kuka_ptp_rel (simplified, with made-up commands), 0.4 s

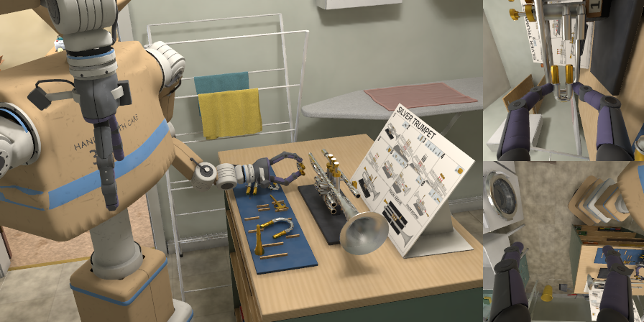R joints 163 26 -125 105 -83 61 27, 296 -259 480, 0 0 -100, -57 82 0, 126, tips 0 -74 146, 0 74 147. L joints -32 18 -1 90 45 15 34, 297 554 93, 83 55 2, 1 1 -100, 29, tips 0 22 146, 0 -24 146. Torso joints 629. Base. Camera 728 -716 784, -40 80 -44, 91 42 -6

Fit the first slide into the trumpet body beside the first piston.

R: PTP_REL {A1 0.15, A2 0.14, A3 0.14, A4 0.25, A5 -0.03, A6 0.04, A7 0.17}
L: PTP_REL {A1 8.04, A2 -1.82, A3 -0.95, A4 -7.62, A5 -1.20, A6 1.00, A7 -1.22}
L: GRIP(14.3)
